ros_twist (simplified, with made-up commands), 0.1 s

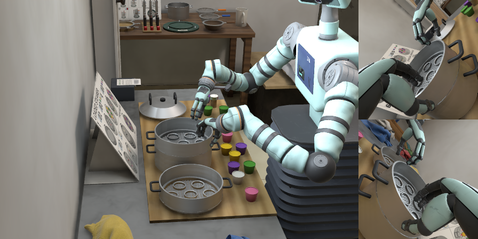R 471 -42 161, 23 23 -95, 44 84 31, 38, tips 13 13 104, 18 65 105, 3 62 105. L 461 139 160, 23 -22 -95, -54 78 -31, 41, tips 13 -13 105, 18 -67 106, 4 -67 105. Base. Camera 704 1670 999, -8 -89 -44, -100 9 1

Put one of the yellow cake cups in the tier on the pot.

right_twist: {linear: {x: -0.182, y: 0.060, z: 0.030}, angular: {x: -0.46, y: 0.06, z: 0.11}}
right_gripper: {position: 0.056}
right_thumb: {thumb_x: 0.000, thumb_y: 0.000, thumb_z: 0.000}
right_index: {index_x: 0.000, index_y: 0.000, index_z: 0.000}
right_middle: {middle_x: 0.002, middle_y: 0.010, middle_z: 0.000}
left_twist: {linear: {x: -0.187, y: 0.094, z: -0.032}, angular: {x: 0.31, y: 0.33, z: 0.04}}
left_gripper: {position: 0.056}
left_thumb: {thumb_x: 0.000, thumb_y: 0.000, thumb_z: 0.000}
left_index: {index_x: 0.000, index_y: 0.000, index_z: 0.000}
left_middle: {middle_x: 0.000, middle_y: 0.000, middle_z: 0.000}
cmd_vel: {linear: {x: 0.000, y: 0.000}, angular: {z: 0.00}}
